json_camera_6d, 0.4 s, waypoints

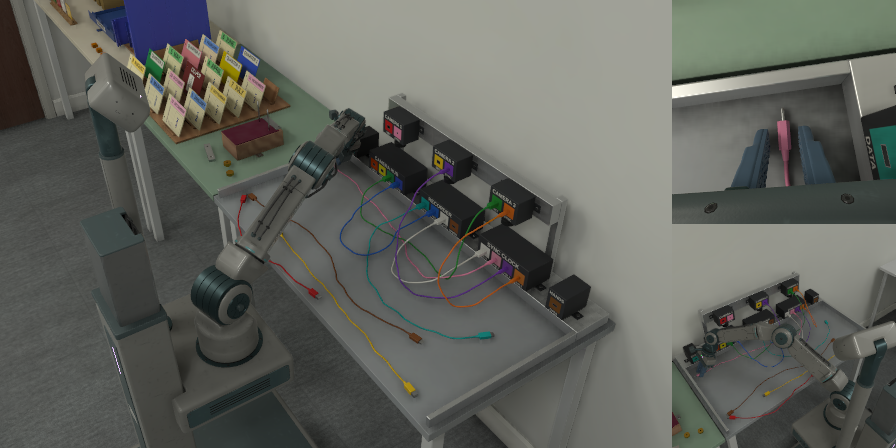R -8 -193 2300, -23 43 87, 87 -32 38, 26. Base. Camera 1279, -2 -79 -62
{"arm": {"position": [-0.008, -0.193, 2.300], "rotation": [-0.442, -0.845, 0.302, 0.868, -0.318, 0.381], "gripper": 0.026}, "base": [0.000, 0.000, 0.000]}

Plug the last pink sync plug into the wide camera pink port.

{"arm": {"position": [-0.008, -0.191, 2.301], "rotation": [-0.442, -0.845, 0.301, 0.869, -0.318, 0.380], "gripper": 0.001}, "base": [0.000, 0.000, 0.000]}
